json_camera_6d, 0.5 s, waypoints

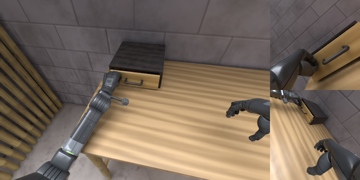R 348 115 428, 1 69 72, -29 -69 66, 73, tips 15 3 124, 21 90 125, 4 91 125, -12 91 122, -27 91 109. L -88 -60 727, 16 -9 98, -12 99 11, 0, tips 15 -43 123, 21 -53 125, 4 -49 125, -12 -51 122, -28 -53 109. Base. Head 11 43. Camera 556, -1 -69 -73
{"right": {"position": [0.348, 0.115, 0.428], "rotation": [-0.956, 0.218, -0.194, -0.292, -0.689, 0.664], "gripper": 0.073, "thumb": [0.015, 0.003, 0.124], "index": [0.021, 0.090, 0.125], "middle": [0.004, 0.091, 0.125], "ring": [-0.012, 0.091, 0.122], "little": [-0.027, 0.091, 0.109]}, "left": {"position": [-0.088, -0.060, 0.727], "rotation": [0.980, 0.136, -0.144, -0.122, 0.987, 0.105], "gripper": 0.000, "thumb": [0.015, -0.043, 0.123], "index": [0.021, -0.053, 0.125], "middle": [0.004, -0.049, 0.125], "ring": [-0.012, -0.051, 0.122], "little": [-0.028, -0.053, 0.109]}, "base": [0.000, 0.000, 0.000], "head": [0.200, 0.751]}

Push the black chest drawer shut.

{"right": {"position": [0.347, 0.115, 0.428], "rotation": [-0.957, 0.222, -0.188, -0.290, -0.689, 0.664], "gripper": 0.073, "thumb": [0.015, 0.004, 0.124], "index": [0.021, 0.091, 0.125], "middle": [0.004, 0.091, 0.125], "ring": [-0.012, 0.092, 0.122], "little": [-0.027, 0.093, 0.109]}, "left": {"position": [-0.086, -0.066, 0.733], "rotation": [0.980, 0.136, -0.144, -0.122, 0.987, 0.106], "gripper": 0.000, "thumb": [0.015, -0.047, 0.123], "index": [0.021, -0.051, 0.124], "middle": [0.003, -0.049, 0.124], "ring": [-0.012, -0.051, 0.121], "little": [-0.028, -0.054, 0.109]}, "base": [0.000, 0.000, 0.000], "head": [0.197, 0.751]}
